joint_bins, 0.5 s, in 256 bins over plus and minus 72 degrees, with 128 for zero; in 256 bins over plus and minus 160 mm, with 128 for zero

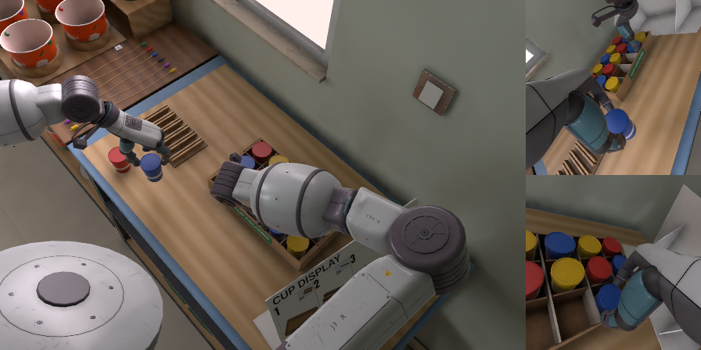R joints 142 26 -118 120 79 -98 153, 631 -82 82, -1 0 -100, 47 -88 0, 35, tips 21 19 153, 22 94 154, 9 55 82. L joints 142 80 -107 125 103 -53 -17, 590 286 163, 1 0 -100, -54 84 0, 31, tips 22 -22 153, 22 -93 154, 9 -55 82. Torso joints 335. Camera 112 -285 1169, 49 24 -84, 48 -88 2

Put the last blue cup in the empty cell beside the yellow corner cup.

142 140 133 134 128 130 100 102 128 122 128 128 136 128 128 128 136 128 101 126 124 119 137 151 36 128 128 128 128 128 128 128 128 128 128
